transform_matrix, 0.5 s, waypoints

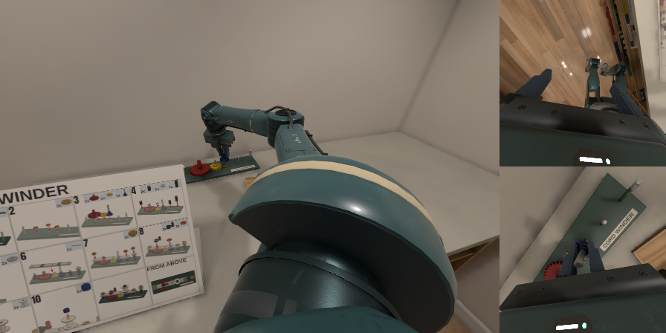R 457 -677 80, 3 -30 -95, -100 -7 -1, 20. L 306 294 338, 0 0 -100, 0 -100 0, 110. Base. Head -66 34. Camera 66 -81 493, 34 -75 -56, -91 -41 0
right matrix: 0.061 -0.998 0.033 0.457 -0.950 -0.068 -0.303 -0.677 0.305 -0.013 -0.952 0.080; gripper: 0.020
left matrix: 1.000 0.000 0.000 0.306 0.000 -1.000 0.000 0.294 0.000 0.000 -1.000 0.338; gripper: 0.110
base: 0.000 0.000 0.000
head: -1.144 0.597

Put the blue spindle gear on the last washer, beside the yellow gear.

right matrix: -0.122 -0.992 -0.028 0.456 -0.947 0.125 -0.297 -0.678 0.298 -0.010 -0.955 0.078; gripper: 0.010
